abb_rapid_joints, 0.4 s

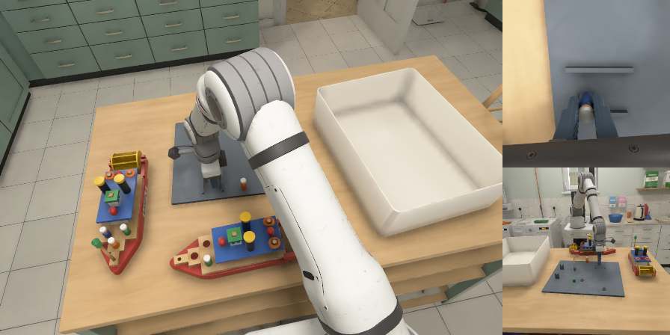R joints -20 49 94 0 37 -71, 603 198 37, 0 0 -100, 100 2 0, 16. Torso joints 568. Base. Camera 49 156 796, 60 -8 -79, -18 -98 -5
MoveAbsJ [-20.0,48.7,94.4,0.2,36.9,-71.2], vmax, fine, tool0;
g_MoveTo 16.5;
Set_torso [567.6];
Set_base [0.0,0.0,0.0];

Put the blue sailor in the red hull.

MoveAbsJ [-20.5,43.9,96.4,0.1,39.6,-70.7], vmax, fine, tool0;
g_MoveTo 0.0;
Set_base [0.1,0.0,0.0];
